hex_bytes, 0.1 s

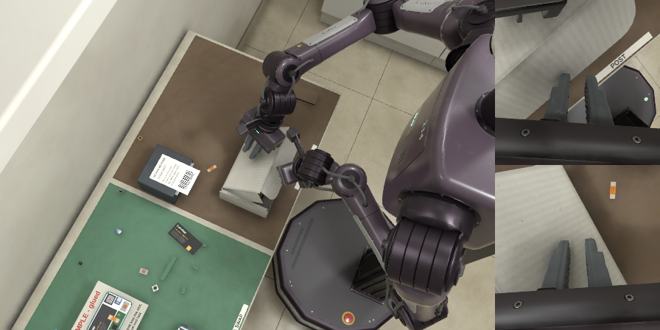R 67 1220 494, -26 94 -23, -66 0 75, 16. L 175 1210 441, -12 94 32, 93 0 36, 15. Base. Camera 1345, 5 94 35, 100 -5 0

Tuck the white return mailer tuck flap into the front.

7EB7E581A800800800DB37F97ED85B800800800DB3800800800
